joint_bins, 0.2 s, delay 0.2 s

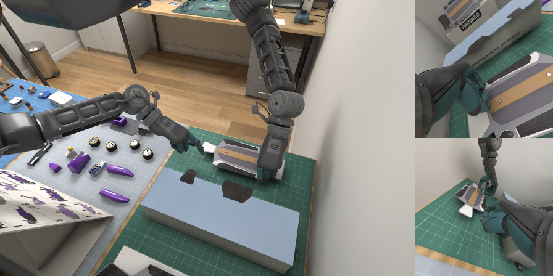R joints -24 29 -60 115 -57 -68 85, 209 -67 900, 19 -1 -98, 98 -9 19, 0, tips 33 78 95, 28 109 121, 6 40 64, -10 38 58. L joints 51 15 -92 66 87 -37 -49, 467 -44 881, 1 3 -100, -3 100 3, 7, tips 18 -32 106, 18 -63 108, 6 -44 74, -10 -40 66. Torso joints 731. Base. Camera 468 -461 1470, -27 62 -74, 92 38 -2

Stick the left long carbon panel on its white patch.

128 128 128 128 128 128 128 0 128 128 128 128 128 128 128 128 128 128 128 128 128 125 128 125 128 128 128 18 128 128 128 128 128 128 128 128 128 128 128 128 128 128 128 128
